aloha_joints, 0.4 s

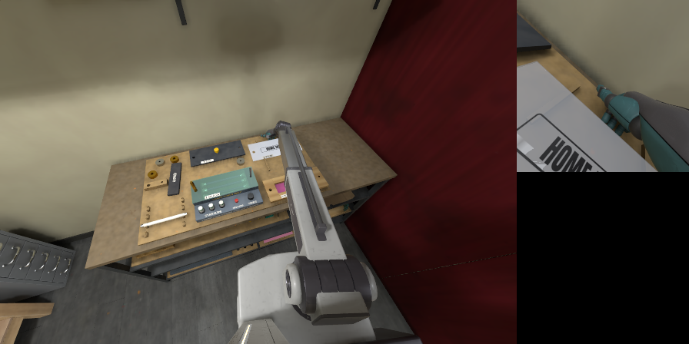R joints 4 79 277 17 -45 -28, 892 -4 836, -1 0 -100, 96 28 -1, 0, tips 64 96 80, 22 63 103, 5 64 108, -12 60 102, -33 81 106. Torso joints 686. Base. Camera 28 164 1658, 60 -6 -80, -9 -100 0
[0.066, 1.372, 0.277, 0.291, -0.786, -0.489, 0.00, 0.064, 0.096, 0.080, 0.022, 0.063, 0.103, 0.005, 0.064, 0.108, -0.012, 0.060, 0.102, -0.033, 0.081, 0.106, 0.686, 0.000, 0.000, 0.000]

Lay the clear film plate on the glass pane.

[0.065, 1.368, 0.278, 0.291, -0.782, -0.489, 0.00, 0.064, 0.096, 0.080, 0.022, 0.063, 0.103, 0.005, 0.064, 0.108, -0.012, 0.059, 0.102, -0.033, 0.081, 0.107, 0.686, 0.000, 0.000, 0.000]
